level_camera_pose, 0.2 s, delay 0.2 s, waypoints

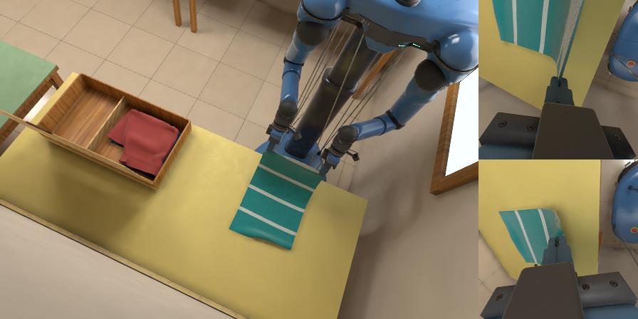R 254 1228 573, -17 90 -39, 36 43 83, 5. L 490 1229 467, -18 90 -40, 37 43 82, 3. Base. Camera 1403, 8 92 39, 100 -9 0
R564807393483590461536543583005 L622807367482590460537543582003 B500500500

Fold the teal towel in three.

R565807396483590461536543583000 L624807370483591463537541583000
